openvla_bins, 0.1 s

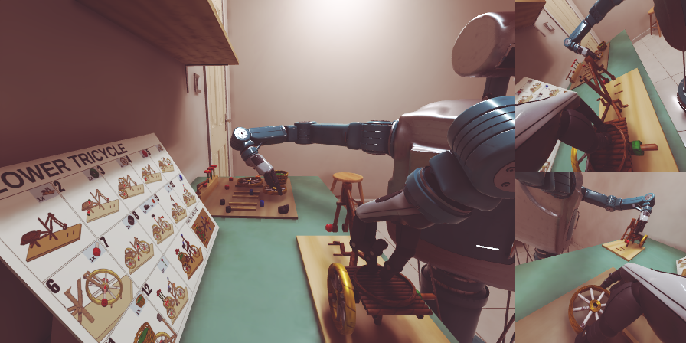R 62 59 874, 41 83 37, 33 24 -91, 59, tips 15 -5 124, 15 94 125, 6 44 68. L 179 142 355, 1 97 26, 49 22 -85, 0, tips 15 -37 124, 16 -56 126, 6 -44 74. Base. Camera 1121, -1 -97 -25

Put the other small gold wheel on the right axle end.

134 124 117 135 123 126 118 129 127 128 128 128 128 128 128 127 128 128 128 128 128 128 1 128 128 128 128 128 128 128 128 128 128 128 128
